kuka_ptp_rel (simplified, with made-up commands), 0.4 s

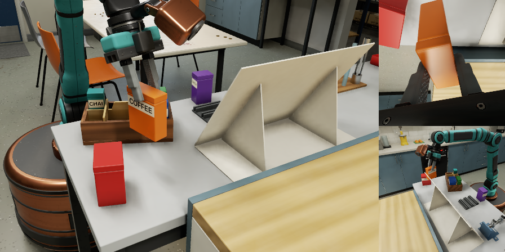R joints 44 14 74 8 70 -22, 673 -546 1055, 35 -16 -92, 40 92 -1, 34. Base. Camera 951 -1110 1334, -27 83 -49, 94 33 3

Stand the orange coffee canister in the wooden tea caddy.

PTP_REL {A1 1.20, A2 -4.59, A3 3.30, A4 5.43, A5 4.83, A6 -16.53}
GRIP(0.0)
